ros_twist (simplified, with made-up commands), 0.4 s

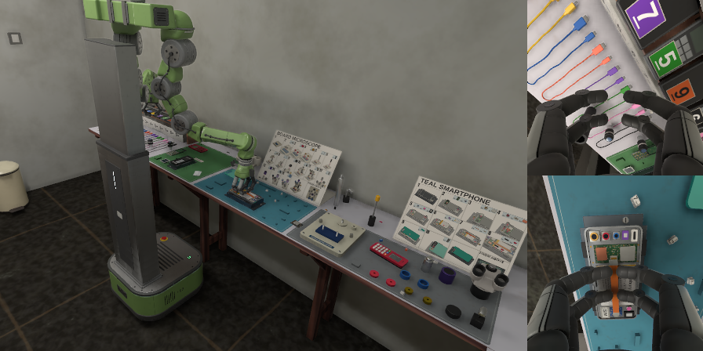R 197 -494 37, 0 0 -100, 100 -2 0, 4, tips 19 -10 130, 18 9 130, -18 10 131, -18 -11 131. L 364 489 143, 0 0 -100, 81 -58 0, 19, tips 19 17 131, 18 -17 131, -18 -17 131, -18 17 131. Base. Camera -815 -1389 807, 71 55 -45, 64 -77 7

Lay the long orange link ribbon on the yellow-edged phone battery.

right_twist: {linear: {x: 0.000, y: 0.005, z: -0.004}, angular: {x: 0.00, y: 0.00, z: 0.00}}
right_gripper: {position: 0.000}
right_thumb: {thumb_x: 0.000, thumb_y: 0.000, thumb_z: 0.000}
right_index: {index_x: 0.000, index_y: 0.000, index_z: 0.000}
right_middle: {middle_x: 0.000, middle_y: 0.000, middle_z: 0.000}
right_ring: {ring_x: 0.000, ring_y: 0.000, ring_z: 0.000}
left_twist: {linear: {x: 0.000, y: 0.000, z: 0.000}, angular: {x: 0.00, y: 0.00, z: 0.00}}
left_gripper: {position: 0.018}
left_thumb: {thumb_x: 0.000, thumb_y: 0.000, thumb_z: 0.000}
left_index: {index_x: 0.000, index_y: 0.000, index_z: 0.000}
left_middle: {middle_x: 0.000, middle_y: 0.000, middle_z: 0.000}
left_ring: {ring_x: 0.000, ring_y: 0.000, ring_z: 0.000}
cmd_vel: {linear: {x: 0.000, y: 0.000}, angular: {z: 0.000}}
